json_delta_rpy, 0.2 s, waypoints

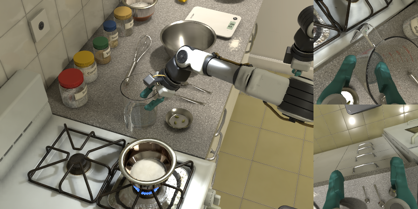R 339 -34 206, 0 0 -100, 0 100 0, 72. L 729 121 134, 57 26 -78, 62 -76 20, 30. Camera 405 854 939, 26 -65 -72, -93 -36 -1

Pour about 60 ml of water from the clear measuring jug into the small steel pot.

{"right": {"position": {"x": -0.1, "y": 0.2, "z": 0.0}}, "left": {"position": {"x": 1.0, "y": -1.7, "z": -19.8}, "rotation": {"roll": 0.0, "pitch": -0.2, "yaw": -0.1}}}
